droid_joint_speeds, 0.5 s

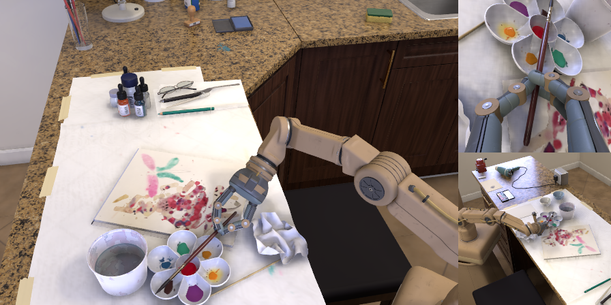R joints 10 65 37 24 102 -73, 513 112 35, 11 81 -58, 89 17 42, 0, tips 0 -6 122, 10 0 121, -10 7 123. Torso joints 382. Camera 179 556 688, 44 -63 -64, -82 -58 0

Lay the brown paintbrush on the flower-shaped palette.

[0.00, 0.00, 0.02, 0.01, -0.02, -0.01, 1.00, 0.000, 0.000, 0.000, 0.000, 0.000, 0.000, 0.000, 0.000, 0.000, 0.000]
